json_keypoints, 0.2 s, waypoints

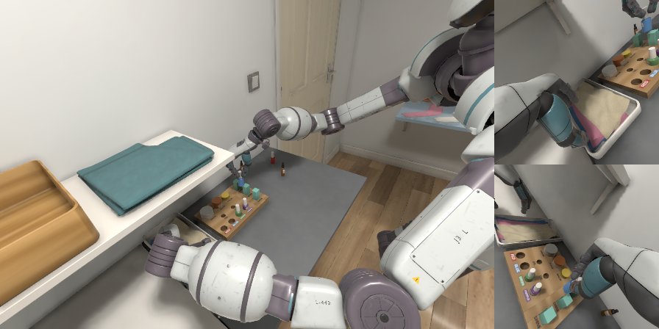R 771 10 166, 4 1 -100, 98 18 4, 5, tips 22 43 153, 29 67 154, 5 70 155. L 885 376 95, 15 -14 -98, -71 67 -20, 74, tips 21 -10 153, 30 -105 155, 5 -105 154. Base. Camera 474 752 755, 27 -78 -57, -96 -27 -9
{"right": {"points": [766.5, 9.6, 285.6, 759.3, 8.0, 165.2, 783.7, 12.5, 166.2], "thumb": [21.6, 43.1, 153.4], "index": [29.5, 66.9, 153.6], "middle": [5.3, 69.8, 155.0]}, "left": {"points": [867.6, 393.4, 212.4, 851.5, 408.2, 85.3, 918.7, 344.8, 104.5], "thumb": [20.9, -10.4, 152.8], "index": [29.9, -105.1, 154.7], "middle": [5.4, -105.3, 154.1]}, "base": [0.0, 0.0, 0.000]}

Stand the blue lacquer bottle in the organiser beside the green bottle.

{"right": {"points": [776.9, 50.9, 274.6, 772.4, 50.5, 154.3, 792.2, 53.6, 155.2], "thumb": [20.2, 49.1, 151.1], "index": [29.2, 64.9, 153.1], "middle": [5.6, 65.7, 153.2]}, "left": {"points": [867.2, 393.0, 212.5, 850.8, 407.2, 85.3, 919.1, 344.6, 104.8], "thumb": [20.9, -10.2, 152.8], "index": [29.9, -105.3, 154.7], "middle": [5.5, -105.5, 154.1]}, "base": [0.0, -0.1, 0.000]}
